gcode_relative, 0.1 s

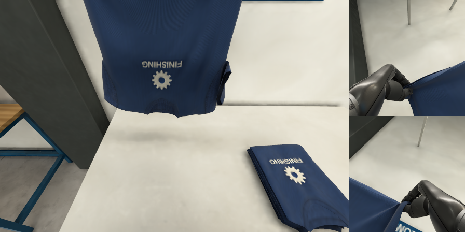R 574 -182 872, 82 37 -43, 45 4 89, 0, tips 16 38 125, 21 50 126, 5 49 125, -12 47 122, -28 49 109. L 578 246 872, 82 -38 -43, -45 5 -89, 0, tips 15 -38 125, 20 -51 126, 4 -49 126, -13 -47 121, -28 -48 110. Base. Head 0 43. Camera 73 0 686, 73 0 -68, 0 -100 0

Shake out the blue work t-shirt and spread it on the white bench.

T1 G91 G1 X1.3 Y0.1 Z-0.4
T2 G91 G1 X1.2 Y0.1 Z-0.4
